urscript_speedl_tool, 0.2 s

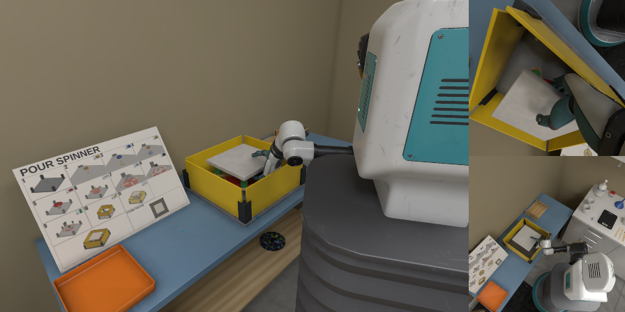R 58 460 876, -66 28 69, 20 96 -20, 49, tips 15 15 124, 21 79 126, 4 79 125, -12 79 122, -28 82 109. Base. Camera 573, -2 44 90, 100 5 0

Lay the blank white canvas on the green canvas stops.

speedl(in_tool([0.001, 0.013, -0.007, -0.56, 0.03, 0.03]), a=5)
rq_move(96)
set_thumb([0.000, -0.016, 0.000])
set_index([0.000, 0.014, 0.000])
set_middle([0.000, 0.019, 0.000])
set_ring([0.000, 0.016, 0.000])
set_little([0.000, 0.026, 0.000])
set_base([0.000, 0.000, 0.00])
